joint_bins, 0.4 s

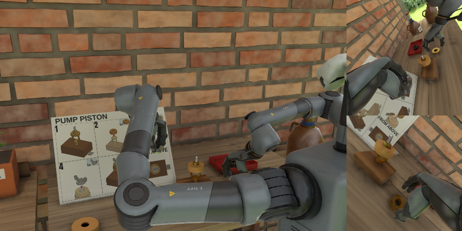R joints 91 53 -75 125 -121 86 -87, 438 0 867, 5 0 -100, 100 1 5, 64, tips 17 7 124, 27 87 125, 6 87 124, -13 40 67. L joints 43 79 -11 108 111 -83 -22, 536 267 1011, 2 -5 -100, -47 88 -5, 12, tips 16 -33 123, 25 -61 124, 6 -61 124, -14 -43 56. Torso joints 504. Camera -346 724 1425, 82 -49 -29, -51 -86 1

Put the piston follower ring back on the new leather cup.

124 126 123 129 121 126 131 150 128 131 128 128 124 128 128 124 128 128 128 128 128 128 128 128 128 128 128 0 129 128 129 128 128 128 128 128 128 128 128 128 128
